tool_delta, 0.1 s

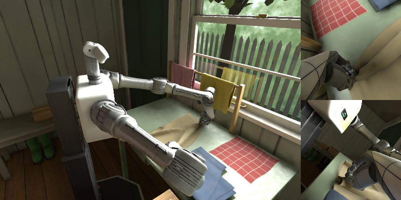R 70 755 774, -30 82 49, -44 -57 70, 0, tips 19 52 131, 26 61 136, 5 57 134, -11 54 131. L 351 760 1098, -39 82 42, -57 -57 59, 0, tips 19 -51 131, 28 -62 136, 7 -61 135, -11 -54 131. Base. Camera 1598, -1 46 89, 100 2 0

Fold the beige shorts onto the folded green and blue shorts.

R500500500500500500500t503529482i494476488m500491495r500499500 L499501500t504469482i493523489m499512493r500500500 B500500500
